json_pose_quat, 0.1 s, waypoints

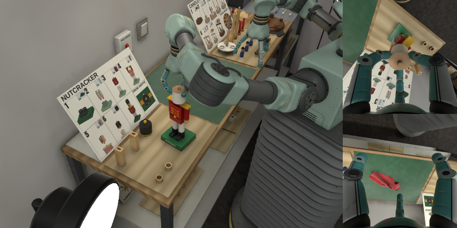R 383 9 242, 0 0 -100, 0 100 0, 142, tips 0 -82 147, 71 41 147, -71 41 147. L 360 442 265, 0 0 -100, -99 11 1, 44, tips 0 30 146, 26 -15 146, -26 -15 146. Base. Camera -334 996 931, 60 -45 -66, -60 -80 -1
{"right": {"position": [0.383, 0.009, 0.242], "rotation": [0.002, -0.001, -1.000, 0.000], "gripper": 0.142, "thumb": [0.000, -0.082, 0.147], "index": [0.071, 0.041, 0.147], "middle": [-0.071, 0.041, 0.147]}, "left": {"position": [0.360, 0.442, 0.265], "rotation": [0.000, 0.666, -0.746, -0.003], "gripper": 0.044, "thumb": [0.000, 0.030, 0.146], "index": [0.026, -0.015, 0.146], "middle": [-0.026, -0.015, 0.146]}, "base": [0.000, 0.000, 0.000]}

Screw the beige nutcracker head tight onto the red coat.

{"right": {"rotation": [0.001, -0.001, -1.000, 0.000]}, "left": {"position": [0.360, 0.442, 0.263], "rotation": [-0.001, 0.598, -0.801, 0.002], "gripper": 0.029, "thumb": [0.000, 0.016, 0.141], "index": [0.008, -0.004, 0.138], "middle": [-0.007, -0.004, 0.138]}, "base": [0.000, 0.000, -0.001]}
